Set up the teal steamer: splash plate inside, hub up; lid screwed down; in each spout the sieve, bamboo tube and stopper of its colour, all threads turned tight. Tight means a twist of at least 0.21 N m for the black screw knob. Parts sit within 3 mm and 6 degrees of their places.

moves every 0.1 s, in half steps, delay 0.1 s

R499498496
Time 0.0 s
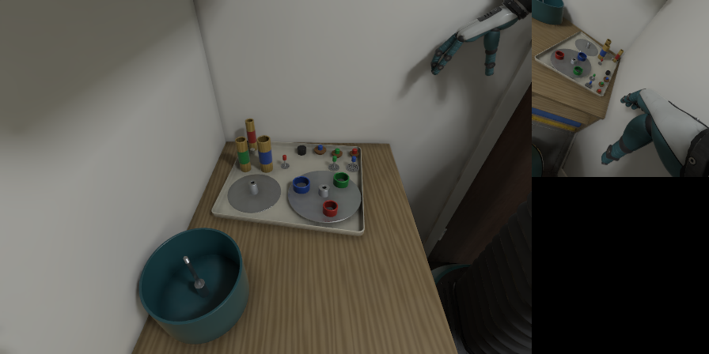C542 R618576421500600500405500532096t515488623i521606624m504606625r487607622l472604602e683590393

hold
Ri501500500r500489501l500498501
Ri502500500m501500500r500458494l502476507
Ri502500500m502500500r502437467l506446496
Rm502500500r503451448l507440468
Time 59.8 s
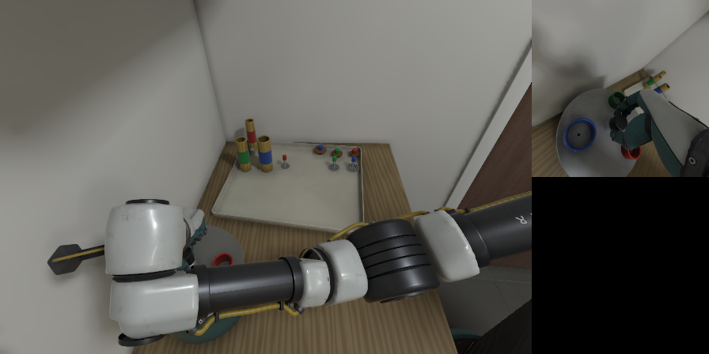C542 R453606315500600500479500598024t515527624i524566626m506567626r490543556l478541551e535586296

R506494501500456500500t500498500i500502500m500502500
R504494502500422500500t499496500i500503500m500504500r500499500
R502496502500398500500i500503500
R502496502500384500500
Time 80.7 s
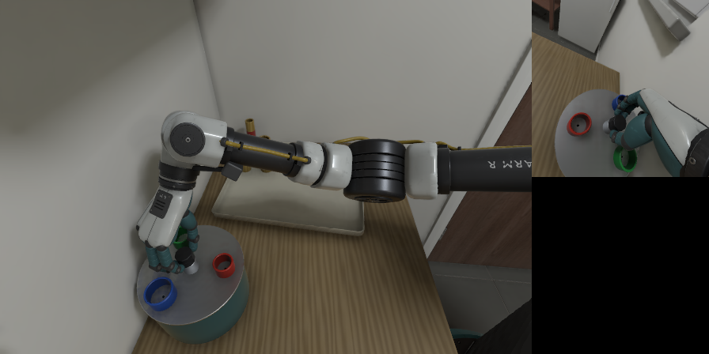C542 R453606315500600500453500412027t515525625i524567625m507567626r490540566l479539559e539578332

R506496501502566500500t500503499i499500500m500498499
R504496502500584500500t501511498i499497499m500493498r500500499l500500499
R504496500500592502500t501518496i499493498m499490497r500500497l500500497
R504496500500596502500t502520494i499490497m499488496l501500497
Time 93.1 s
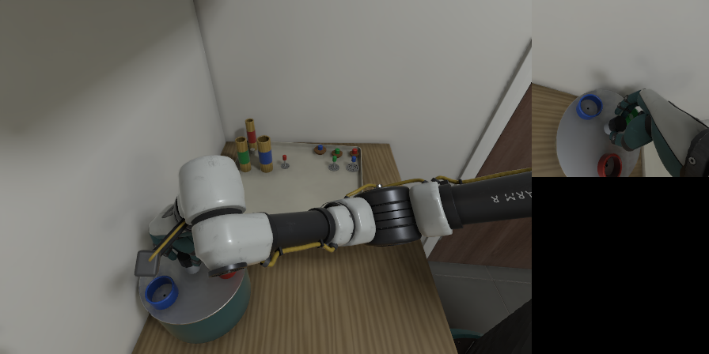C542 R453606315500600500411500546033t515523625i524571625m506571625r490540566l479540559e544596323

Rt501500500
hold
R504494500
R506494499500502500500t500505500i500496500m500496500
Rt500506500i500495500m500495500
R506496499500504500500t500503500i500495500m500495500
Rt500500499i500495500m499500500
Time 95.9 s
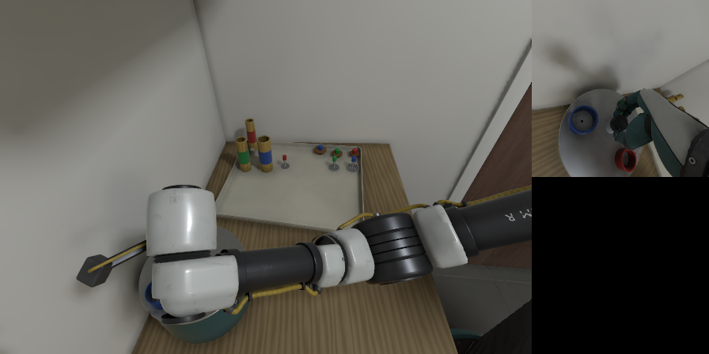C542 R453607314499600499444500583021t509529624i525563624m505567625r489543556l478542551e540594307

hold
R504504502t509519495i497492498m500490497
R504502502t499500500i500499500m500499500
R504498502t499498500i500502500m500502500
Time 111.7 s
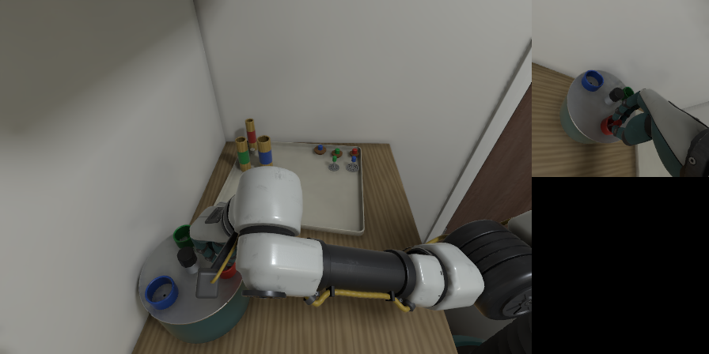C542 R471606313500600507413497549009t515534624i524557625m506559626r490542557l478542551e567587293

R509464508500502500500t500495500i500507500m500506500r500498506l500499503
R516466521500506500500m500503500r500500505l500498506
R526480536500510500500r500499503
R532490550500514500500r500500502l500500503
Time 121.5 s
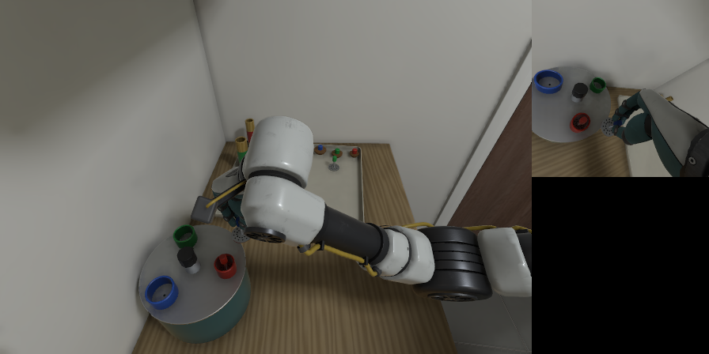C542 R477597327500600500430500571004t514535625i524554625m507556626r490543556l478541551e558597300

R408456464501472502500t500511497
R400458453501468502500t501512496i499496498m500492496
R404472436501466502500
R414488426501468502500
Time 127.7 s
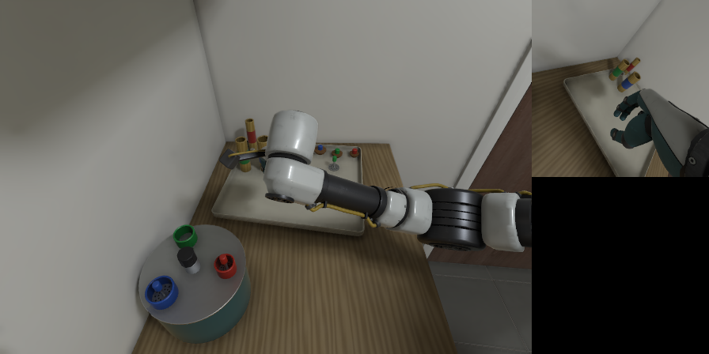C542 R497609362502600502479499598022t515528625i524565626m507566626r490540566l479539559e571598321

R568516571500542500500
R569516573500544500500
R568516571501544502500
R566514572499544503500
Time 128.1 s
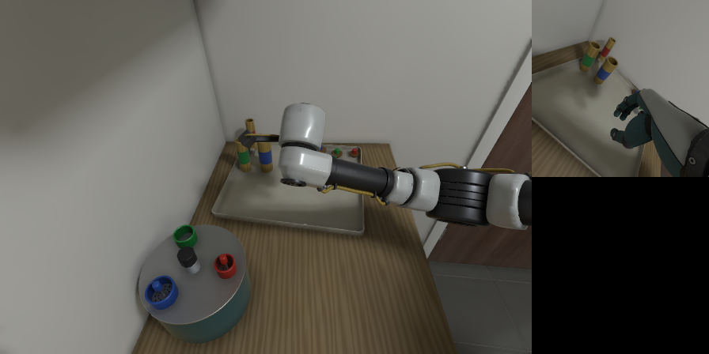C542 R509613376502600501506499600022t515528625i524565626m507566626r490540566l479539559e579596331

R566514572501542502500
R566514572500542500500
R568516571500542500500
R566514568498542501500
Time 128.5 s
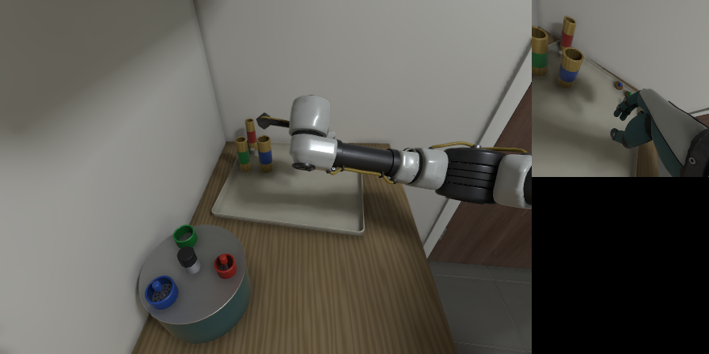C542 R521616390501600500533499594022t515528625i524565626m507566626r490540566l479539559e586591340

R561514564501538502500
R552512553501534502500
R545510543500528500500
R539508537500524500500
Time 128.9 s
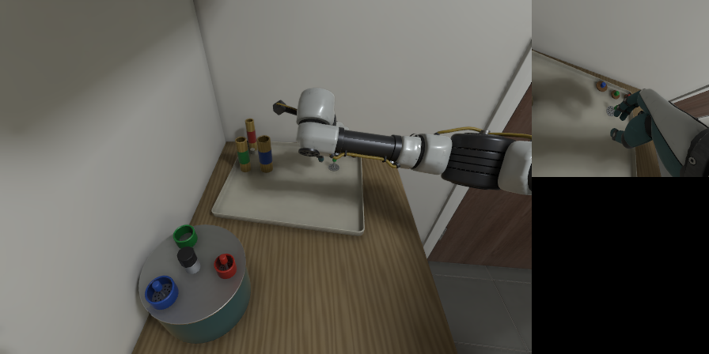C542 R531620402500600500555500583022t515528625i524565626m507566626r490540566l479539559e590586344

R537508534500522500500
R537512534501522502500
R536514532501522502500
R536516532501522502500
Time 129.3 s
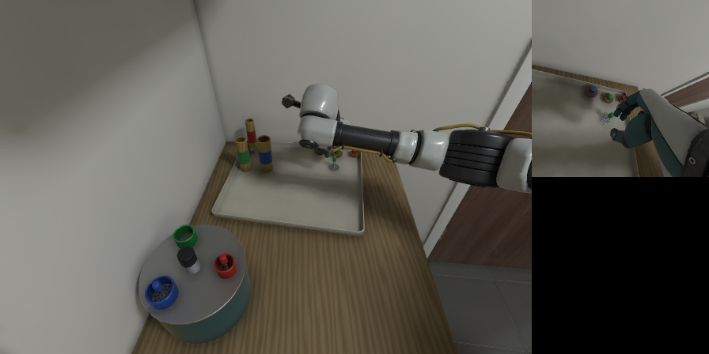C542 R537622409500600500567500574022t515528625i524565626m507566626r490540566l479539559e589585345

R531520528500520500500
R523522519502514499500
R513522506502508499500
R509514499
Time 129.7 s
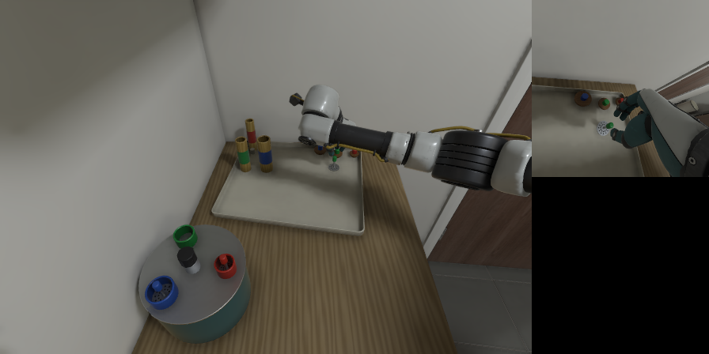C542 R542627414500600500575500566022t515528625i524565626m507566626r490540566l479539559e584584342

hold
hold
R504496495
R504496495
hold
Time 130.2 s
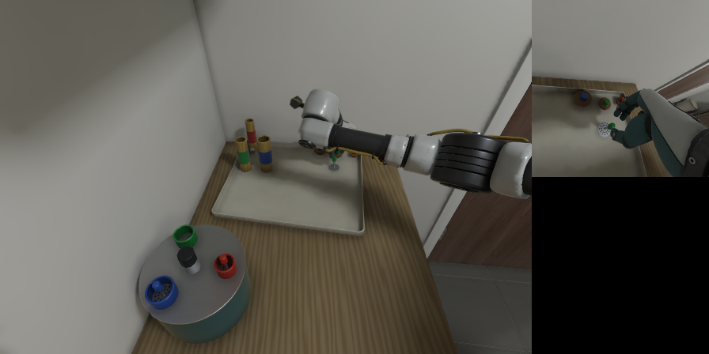C542 R542629414500600500576500565022t515528625i524565626m507566626r490540566l479539559e584585342

hold
R506496494
hold
R506494494
R507494496
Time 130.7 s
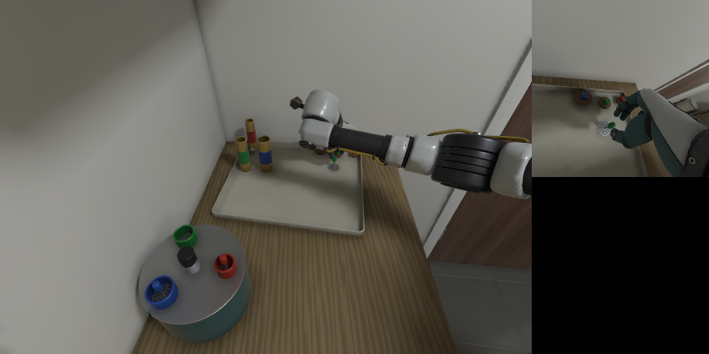C542 R542629414500600500576500565022t515528625i524565626m507566626r490540566l479539559e584585342

hold
hold
R503506498
R500518500t500506500i500494500m500494500
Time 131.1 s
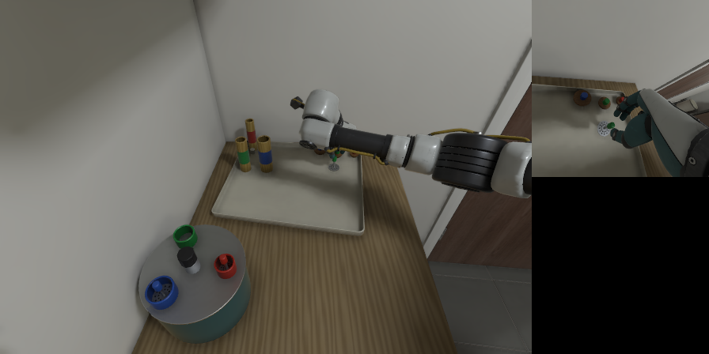C542 R542629414500600500576500565022t515528625i524565626m507566626r490540566l479539559e585585342

R499526498498500501500
R500524496t500506500i500493500m499494500
R504514495t500505500i499493500m499494500
Rt500505500i499493500m500494500
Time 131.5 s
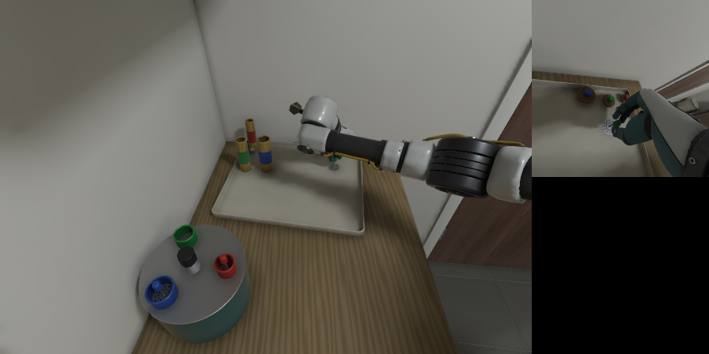C542 R541634414500600499576501565009t515535625i524558626m506559626r490540566l479539559e581585339

Rt500501499i500493499m500497499
Rt500505498i500497498
Rt501511496i499497498m500497498r500500498l500501498
Rt502515496i498497498m500496498r500500497l501500497
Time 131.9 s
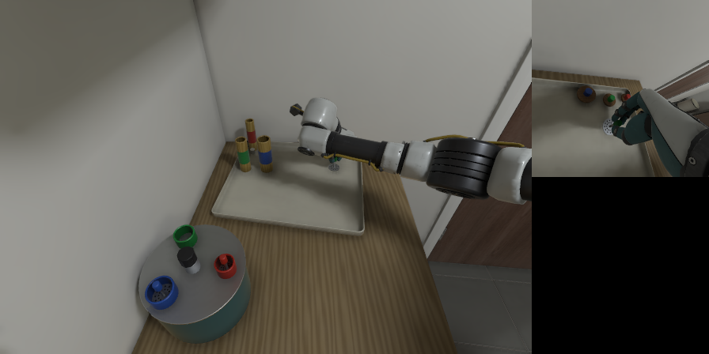C542 R542634414500600500576501565005t515535625i524554626m506557625r490540565l479539559e581586339

Rt502513496i498495498l501501497
Rt501511496m500495497r500500497l501501497
Rr500500497
Rl500500498
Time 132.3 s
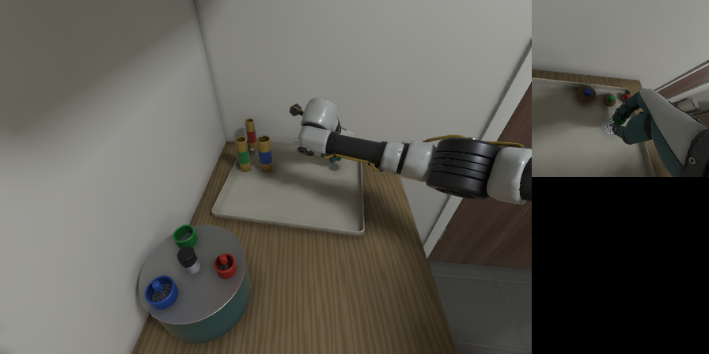C542 R542634414500600500576501565004t515537624i524556626m507557625r490541562l479540555e581586339

Rr500501497l500500498
R504486495
R506470494502500499500i499494498r500501497l500501498
R504454491502498499500
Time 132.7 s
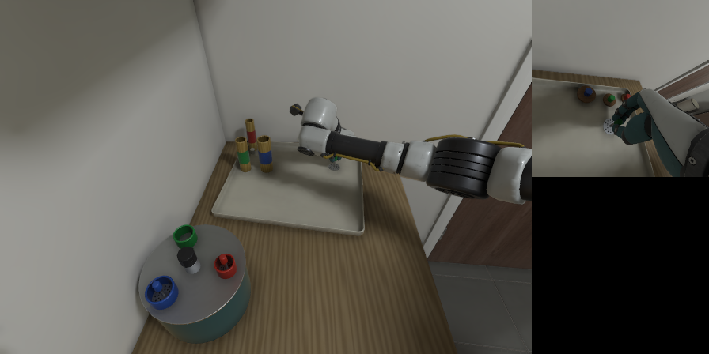C542 R541634414500600500576501565004t515537624i524555626m507557625r490541558l479540553e581586339

R499450487502494499500
R487454478500490500500t501510497m499494498r500501499l500501499
R475462466498484501500
R458468453498478501500
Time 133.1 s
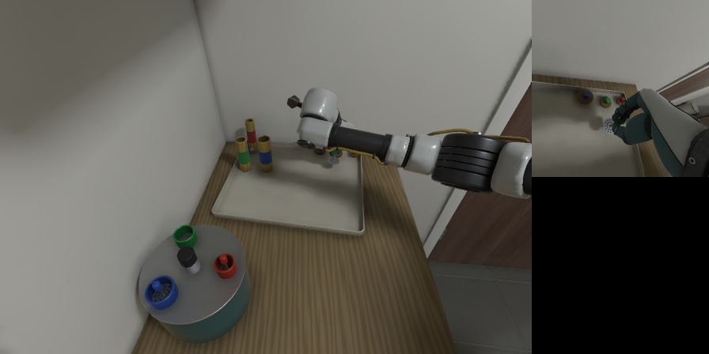C542 R540626412500600500573500569004t515537624i524555626m506557625r490542557l478542551e584585342

R445474440500470500500
R430478425500464500500
R419478416500460500500
R412478411500458500500
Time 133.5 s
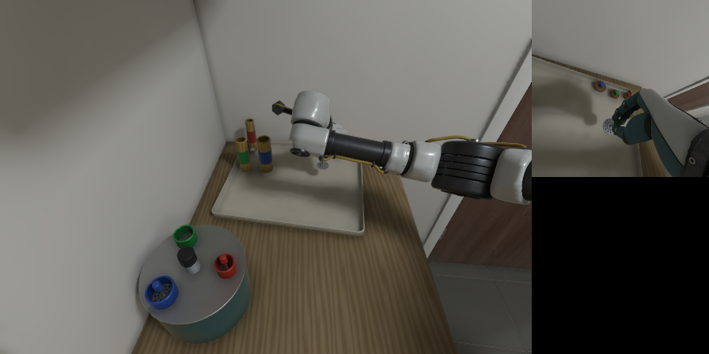C542 R528621401500600500558499582004t515537624i524555626m506557625r490542556l478542551e584588340

R412480411500458500500
R415482413500460500500
R423484422498464501500
R440486438499470503500
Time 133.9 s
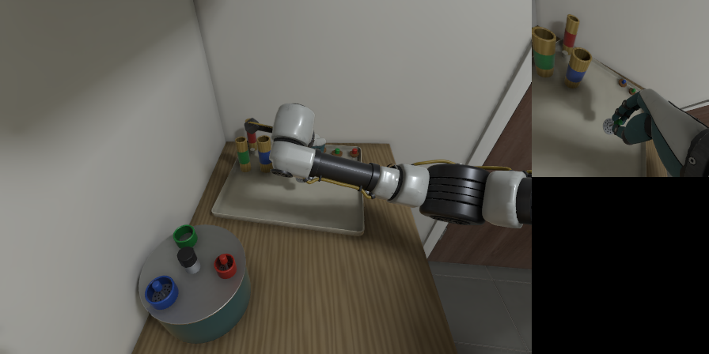C542 R511618384501600500534499594004t515537624i524555626m506557625r490542556l478542551e575593331

R456488454501478502500
R476492472500486500500
R489494486500494500500
hold
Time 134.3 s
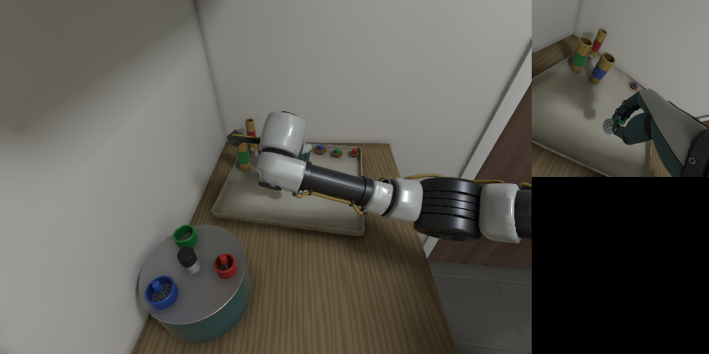C542 R503617377500600500521500598004t515537624i524555626m506557625r490542556l478542551e570594324

hold
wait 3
R503496501
hold
hold
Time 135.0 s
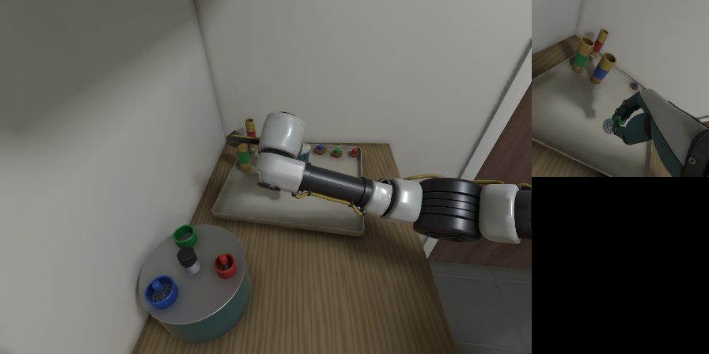C542 R503617377500600500521500598004t515537624i524555626m506557625r490542556l478542551e570594323

hold
hold
B498496504
B495489510
B491481518
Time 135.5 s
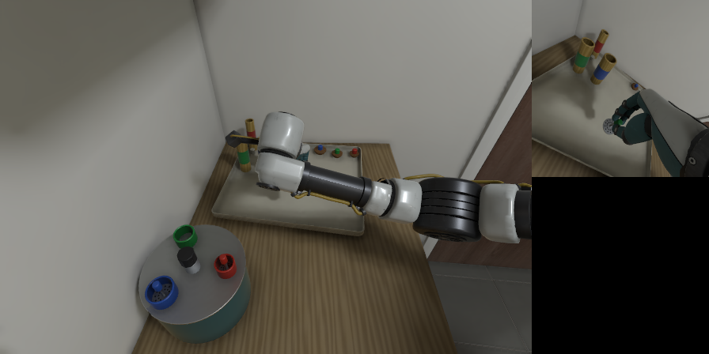C542 R502617376500600501520499598004t515537624i524555626m506557625r490542556l478542551e569594324

B488474525
R504498503 B486469531
B484464536
B482461539
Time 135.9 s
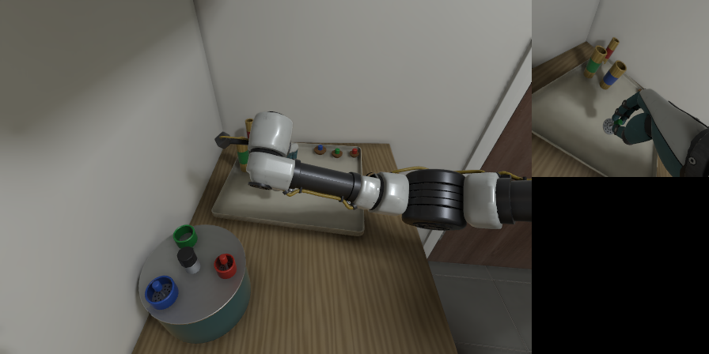C542 R494617378500600500513500599004t515537624i524555626m506557625r490542556l478542551e566594329

B481459540
B482460539
B483461538
B485465534
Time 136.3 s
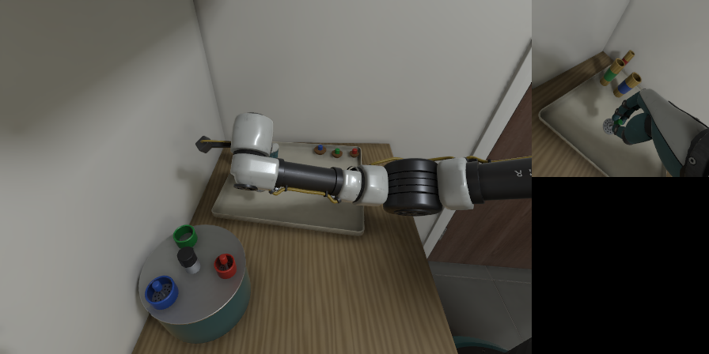C542 R483617378500600500501500600004t515537624i524555626m506557625r490542556l478542551e560594337

B487471528
B489477523
B492484516
B496492508
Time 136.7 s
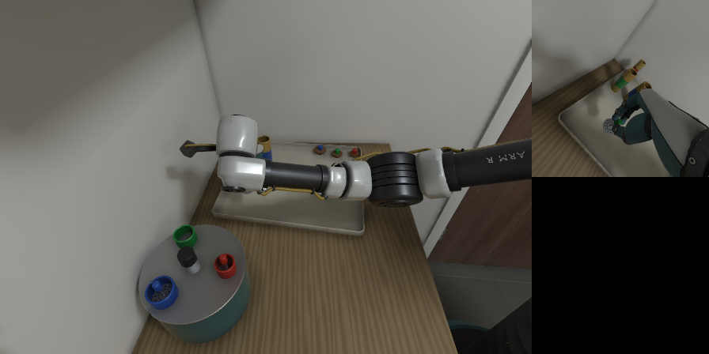C542 R475617377500600500494500600004t515537624i524555626m506557625r490542556l478542551e554594343

hold
hold
hold
hold
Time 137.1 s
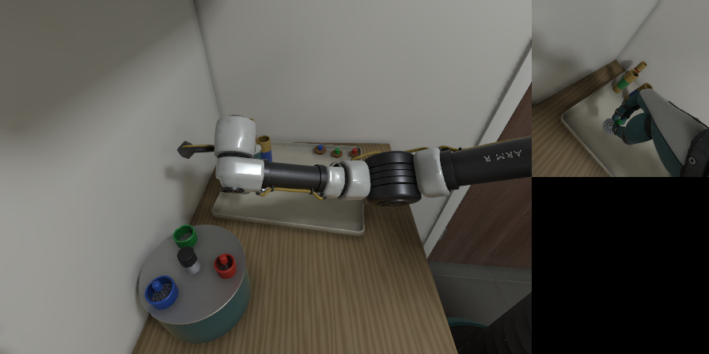C542 R474617376500600500493500600004t515537624i524555626m506557625r490542556l478542551e553594344

hold
hold
hold
hold
R497486488500496500500
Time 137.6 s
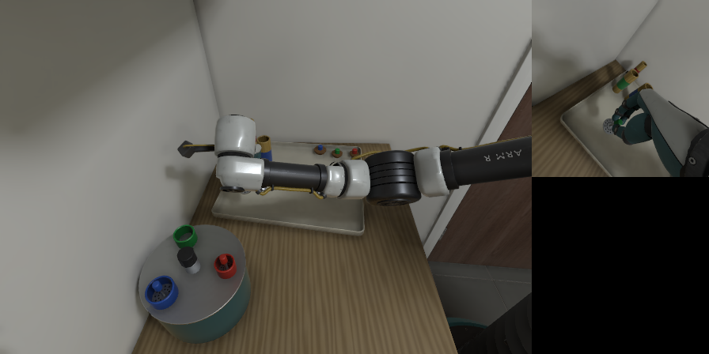C542 R474617377500600500493500600004t515537624i524555626m506557625r490542556l478542551e553594344

R490474478500490500500
R479458458500482500500
R471446444500476500500
R462434425501468502500
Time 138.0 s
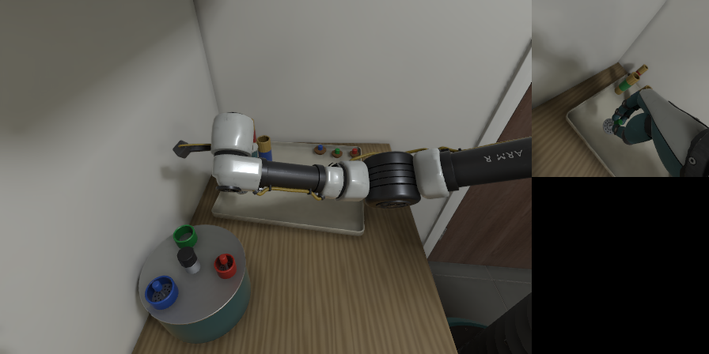C542 R472614373500600500487500599004t515537624i524555626m506557625r490542556l478542551e551593341

R455430417501464502500
R451430407500462500500
R450434405500464500500
R448446404500464500500
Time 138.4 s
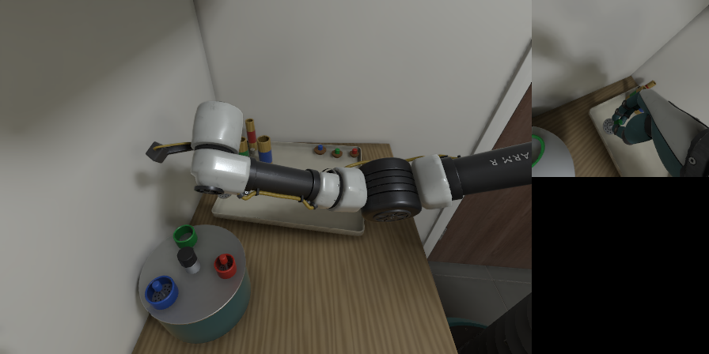C542 R463602359500600500466500594004t515537624i524555626m506557625r490542556l478542551e545588330

R448458404499464502500
R451476409498468501500
R459488422501472502500
R467502438500478500500
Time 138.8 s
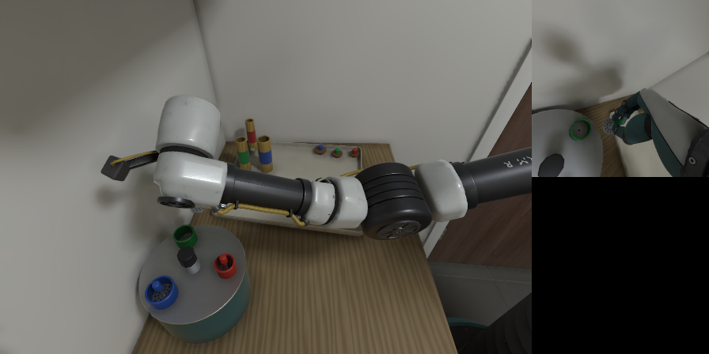C542 R453594341500600500446500584004t515537624i524555626m506557625r490542556l478542551e540580317

R476510455501482502500
R489518472
R496522485501494502500
R500516492498496501500
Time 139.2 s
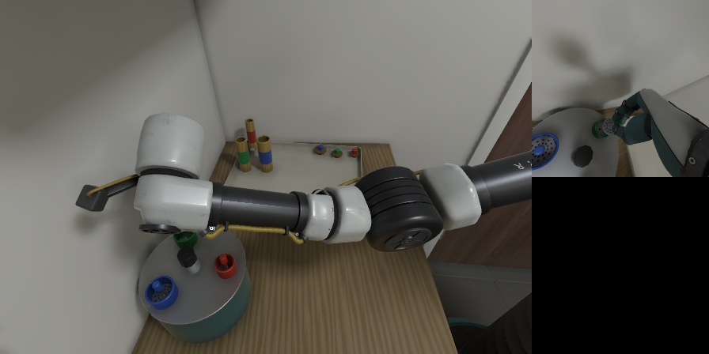C542 R448596331500600500436500577004t515537624i524555626m506557625r490542556l478542551e539577311

hold
R504498499
hold
hold
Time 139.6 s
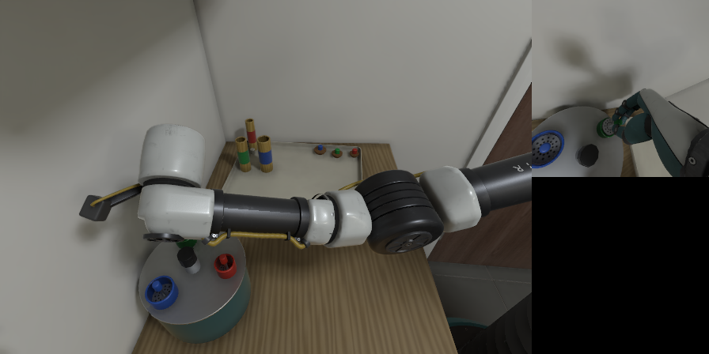C542 R447599330500600500435500576004t515537624i524555626m506557625r490542556l478542551e540578311

R504496501
R505498503
R505502503
R505504503
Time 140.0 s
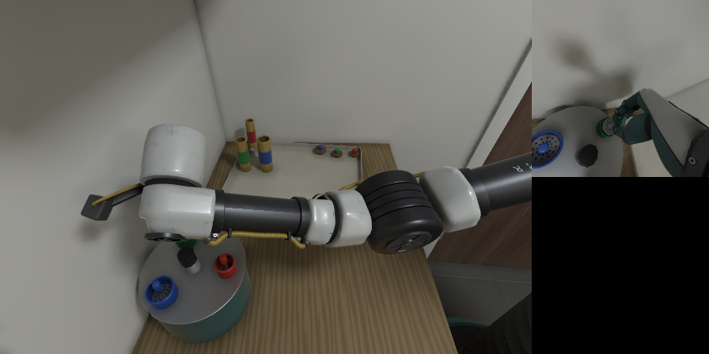C542 R447599331500600500435500576004t515537624i524555626m506557625r490542556l478542551e540579311

R504506501
R504508499
R503510497
R504510499
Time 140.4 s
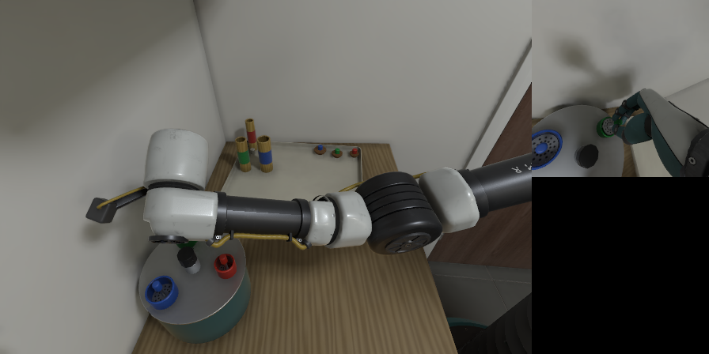C542 R447601331500600500435500576004t515537624i524555626m506556625r490542556l478542551e540580311

R504494501
hold
hold
hold
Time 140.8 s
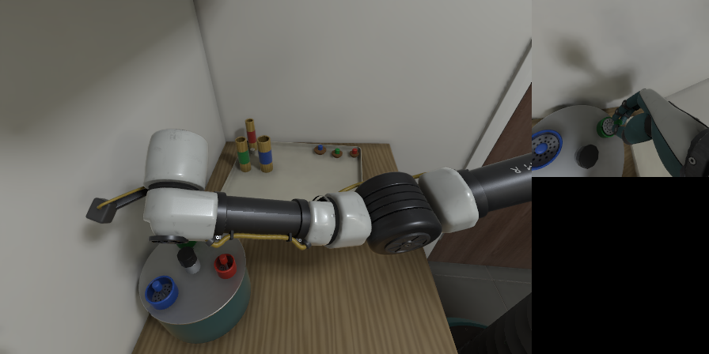C542 R447601331500600499435500576004t515537624i524555626m506556625r490542556l478542551e540580312

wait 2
R504490499
R504484499i498494498m500495497r500501499
hold
R504490499
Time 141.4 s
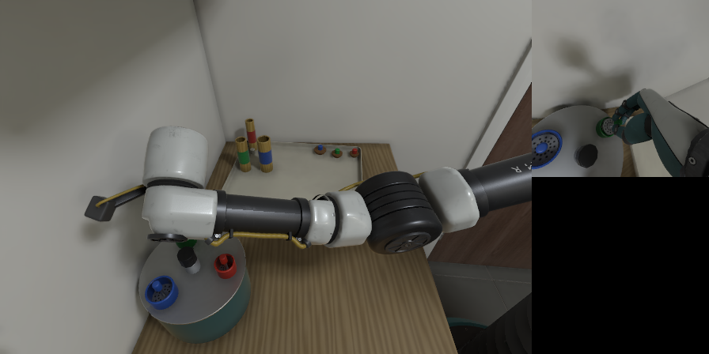C542 R447600331500600499435500576004t515537624i524555626m506556625r490543556l478542551e540579311

hold
hold
R501496498
R501498496
R501500496
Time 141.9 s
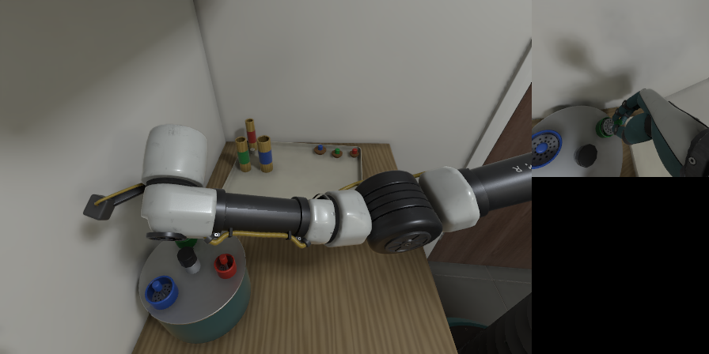C542 R447599331500600500435500576004t515537624i524555626m506557625r490543556l478542551e540579311

R503504497
R504508499
R504510499
R504510499
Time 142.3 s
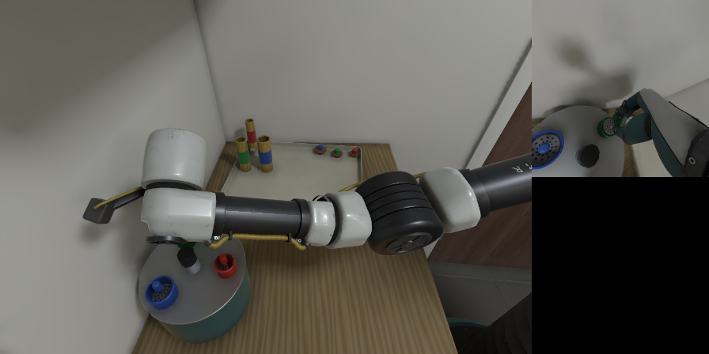C542 R447601331500600500435500576004t515537624i524555626m506557625r490543556l478542551e540579311

R504510499
R504510499
R504508499
R504508499
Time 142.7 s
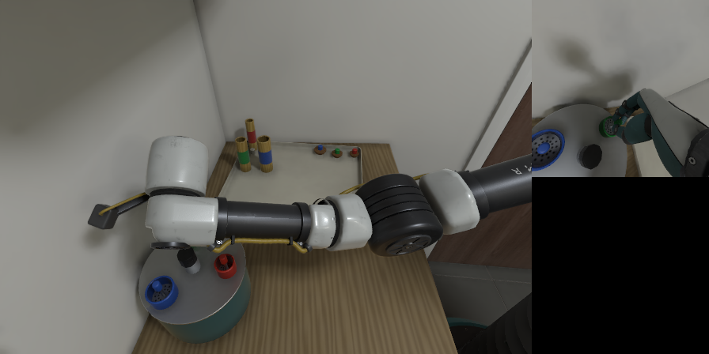C542 R447603331500600500435500576004t515537624i524555626m506557625r490543556l478542551e540581311

R504508499
R504508499
R504508499
R504504499
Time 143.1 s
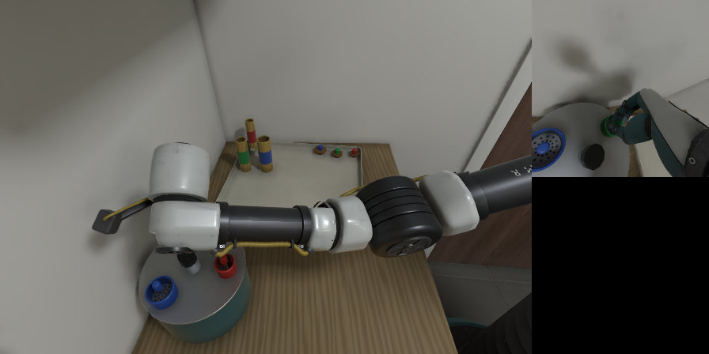C542 R447606331500600500435500576004t515537624i524555626m506557625r490543556l478542551e541582311

hold
hold
hold
hold
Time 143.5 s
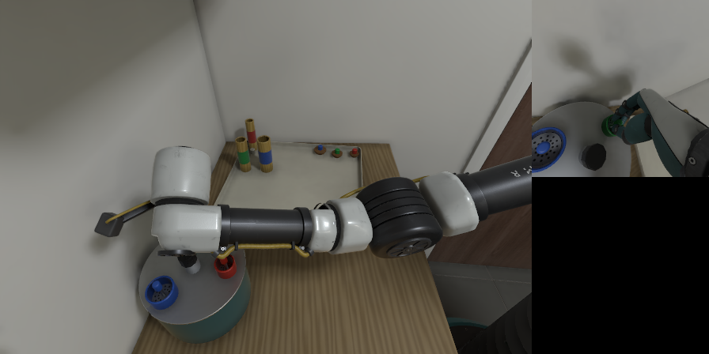C542 R447607331500600499435500576004t515537624i524555626m506557625r490543556l478542551e541582311

Rt500506499i499496499m500497499
R502494499t500501500i500499500m500499500
Rt500498500i500502500m500502500
R504490499t500496500i500504500m500504500
R504480499t500492500i500511500m500508500r500499502l500499501
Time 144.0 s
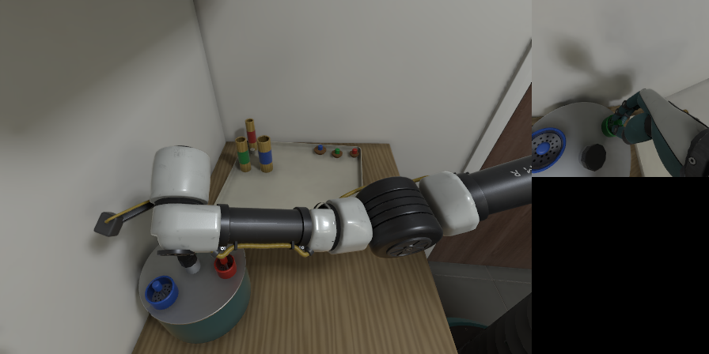C542 R447607331500600500435500576006t515535625i524556626m506558625r490543556l478542551e541582311

R504468501i500510500m500508500r500498504l501498503
R509462510502504499500t500496500i500506500m500504500r500497505l501498506
R514464521502508499500t500497500i500503500m500503500r500499506
R522472536500512500500t500486500i500514499m500514500l500500502
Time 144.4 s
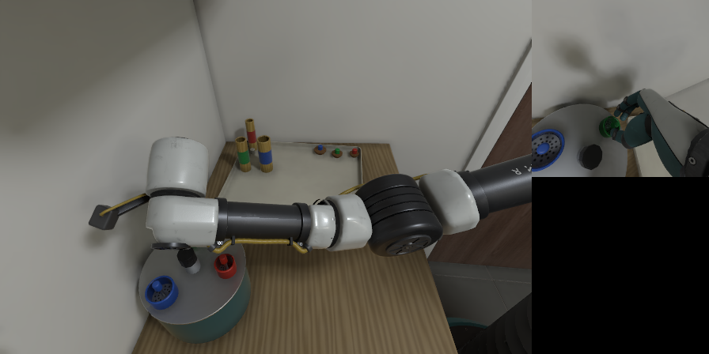C542 R447603331500600500435500576023t515528625i524566626m506566625r490541560l479540554e540580311

R525480547501514502500r500500504l500500502
R530488558500516500500
R533494564500518500500i500503500l500500502
R542496580500522500500
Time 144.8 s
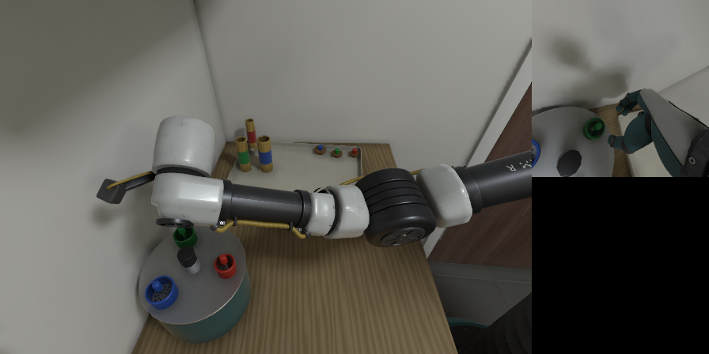C542 R451599339500600500442500581049t515515625i524579625m506579625r490540565l478540558e541581316

R550500595500528500500r500500501
R553502608500530500500
R554504610500532500500l501499501
R556504611500532500500
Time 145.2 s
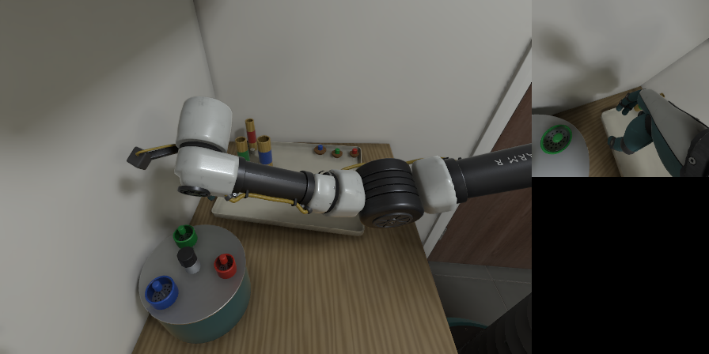C542 R459600356499600500456500590051t515514625i524580625m506580625r490540566l478540559e543585328

R555502610500532500500
R556502611502532499500
R556504611502532499500
R556504611500532500500
